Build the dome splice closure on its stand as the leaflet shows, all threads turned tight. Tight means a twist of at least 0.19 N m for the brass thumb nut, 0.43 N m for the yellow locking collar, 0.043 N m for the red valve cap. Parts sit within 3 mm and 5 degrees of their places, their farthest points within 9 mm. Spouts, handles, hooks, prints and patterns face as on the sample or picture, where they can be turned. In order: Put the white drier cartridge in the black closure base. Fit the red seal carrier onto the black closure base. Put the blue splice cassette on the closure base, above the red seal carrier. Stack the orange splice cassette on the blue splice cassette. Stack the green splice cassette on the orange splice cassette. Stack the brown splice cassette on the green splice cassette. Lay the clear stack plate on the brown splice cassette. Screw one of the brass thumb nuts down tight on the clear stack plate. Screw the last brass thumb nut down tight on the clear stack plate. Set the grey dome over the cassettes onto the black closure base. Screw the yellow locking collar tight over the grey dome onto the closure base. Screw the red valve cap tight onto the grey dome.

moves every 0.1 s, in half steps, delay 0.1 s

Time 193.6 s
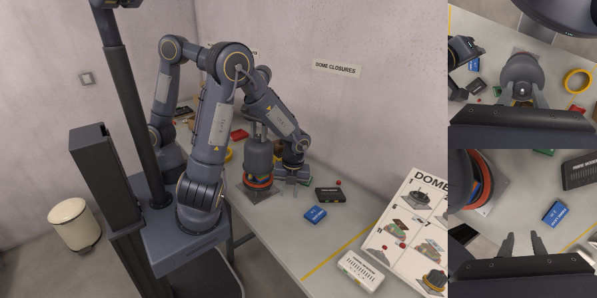C533 R549648393500600500597500476035e500529379 L526612431500600499428500570037e455530455

L498542500
L498534500
L496520500
L496512500
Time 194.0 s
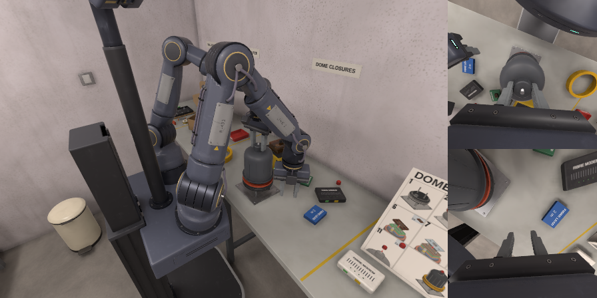C533 R549648393500600500597500476035e500529379 L526621431500600500428500570037e458531455

L496510500
L498508500
L498504500
hold
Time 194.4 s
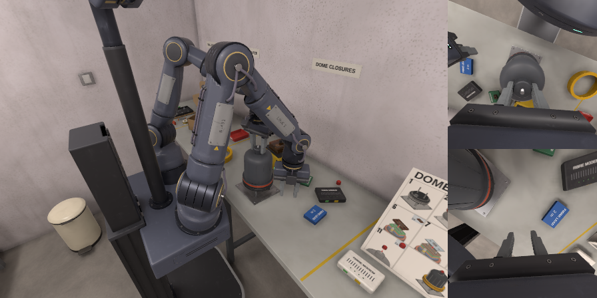C533 R549648393500600500597500476035e500529379 L526624431500600500428500570037e459532454

hold
L498498500500500500500
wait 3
L496498500500500500511
hold
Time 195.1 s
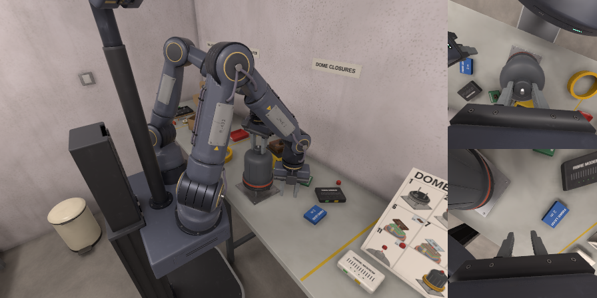C533 R549648393500600500597500476035e500529379 L526624431500600500428500570037e459532454

hold
hold
hold
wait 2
L498486500
